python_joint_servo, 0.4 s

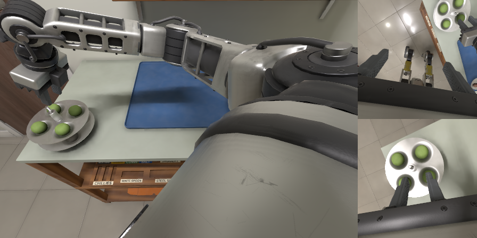R joints 74 28 -66 88 -116 82 25, 566 -81 179, 37 21 -90, 50 -87 0, 34. L joints 141 16 -122 68 -41 98 -138, 461 108 434, 0 0 -100, 0 -100 0, 110. Torso joints 394. Base. Head -51 52. Camera 87 -58 480, 39 -48 -79, -78 -63 0
right.servo_j([1.285, 0.481, -1.154, 1.536, -2.032, 1.436, 0.434])
right.gripper.move(0.034)
left.servo_j([2.461, 0.275, -2.121, 1.189, -0.712, 1.711, -2.412])
left.gripper.move(0.110)
torso.move(0.394)
base.move(0.000, 0.000, 0.000)
head.move(-0.890, 0.908)

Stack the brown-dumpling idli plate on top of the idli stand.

right.servo_j([1.193, 0.825, -1.065, 1.852, -1.853, 1.414, 0.212])
head.move(-0.893, 0.906)
